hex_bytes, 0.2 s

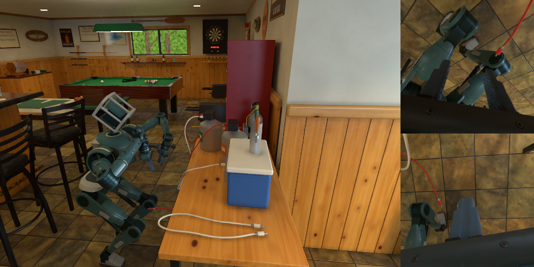R -290 708 1282, 25 97 2, 6 0 -100, 0. L -314 875 1673, -31 94 -16, 48 1 -88, 50. Base. Camera 1605, 0 36 93, 100 1 0

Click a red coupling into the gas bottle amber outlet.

800800800800800800FF67D582F9666FB69B5C28C0800800800
